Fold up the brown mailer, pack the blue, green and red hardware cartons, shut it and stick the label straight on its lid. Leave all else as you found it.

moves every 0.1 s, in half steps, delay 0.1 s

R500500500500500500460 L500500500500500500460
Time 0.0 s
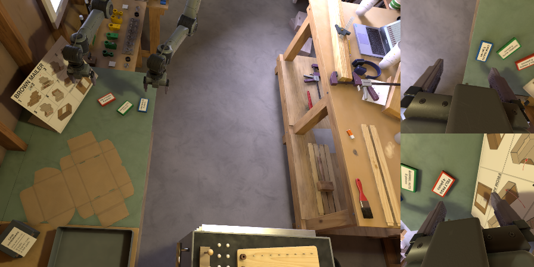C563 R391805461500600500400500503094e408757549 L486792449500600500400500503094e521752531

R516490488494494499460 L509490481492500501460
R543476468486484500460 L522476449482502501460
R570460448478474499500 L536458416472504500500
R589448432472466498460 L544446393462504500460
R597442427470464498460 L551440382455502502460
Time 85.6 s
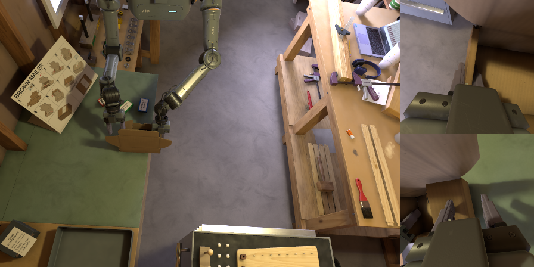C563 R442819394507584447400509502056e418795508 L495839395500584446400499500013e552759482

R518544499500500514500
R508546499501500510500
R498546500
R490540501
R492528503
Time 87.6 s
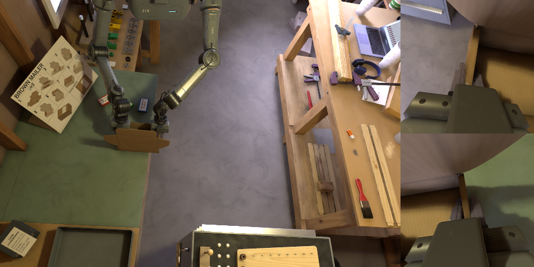C563 R441837391491584446401490501017e405791502 L494839395499585447400500501013e551759481

R500524500
R500530502499502504494
R499532504
R499532506
R499536506
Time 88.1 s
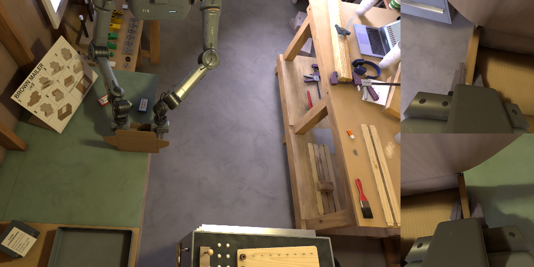C563 R441839391491583445400490501018e405791502 L494839395500585447400500500013e551759481

R499538506
hold
hold
hold
hold
hold
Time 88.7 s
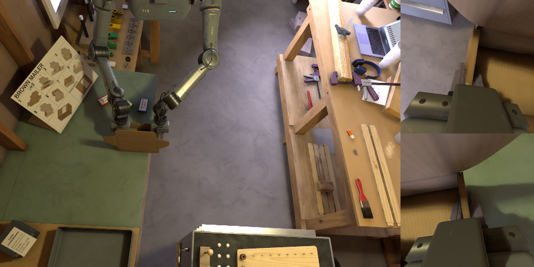C563 R441840391491584446400491501017e405791502 L494839395500585447400500500013e551759481

L504502503496502499515
hold
hold
hold
hold
hold
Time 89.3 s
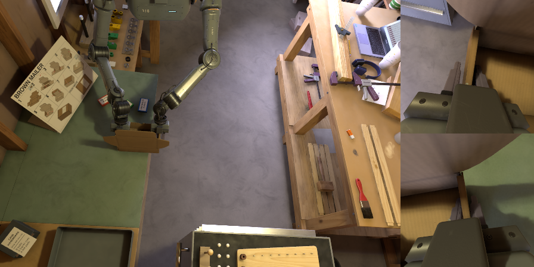C563 R441840391491584446400491501017e405791502 L494839395499584446400500501028e552759482

R499530506 L505492511e514494498
R499520506 L504470527e533490499
R497510508 L503448537
R497500508499500506500 L502436541
R497496506 L500438542
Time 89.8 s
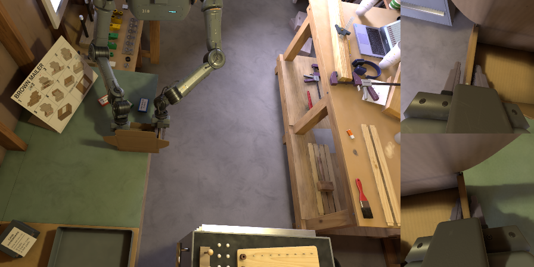C563 R441840391491584446400490502017e405791502 L495829402499584445400500501028e560758482

L501446536500502500500
R485500504497500506500 L516460527500506500500
R463502515497504504500 L544478516500510500500
R448504523499510504500 L573490513502512500472e578484521
R442502526499510504500 L599496514502514500500e596478532
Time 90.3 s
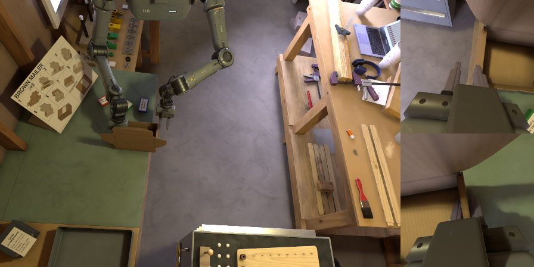C563 R434839394488584447401490506017e402791506 L504820409495584446400500508028e574756486

R442502522497510504500 L613506514500514500500e603480545
R448502521497510504500 L615520519500514500500
R463502515499508506517 L606534521500512500500
R481502507 L598546522500510500500
L580546520500508500500
